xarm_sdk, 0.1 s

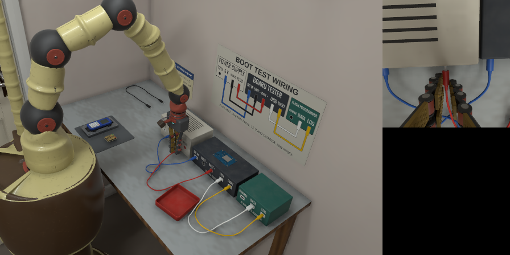R 538 22 54, 1 -1 -100, 19 -98 1, 10. Base. Camera -38 -1039 1065, 42 69 -59, 88 -47 8
arm.set_servo_cartesian([537.6, 21.9, 54.4, 179.6, -0.3, 11.0])
arm.set_gripper_position(65)
base.move(0.0, 0.0, 0.0)

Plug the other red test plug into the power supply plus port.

arm.set_servo_cartesian([547.3, 23.0, 54.7, 179.5, -0.4, 11.0])
arm.set_gripper_position(1)
base.move(-0.1, 0.0, 0.0)
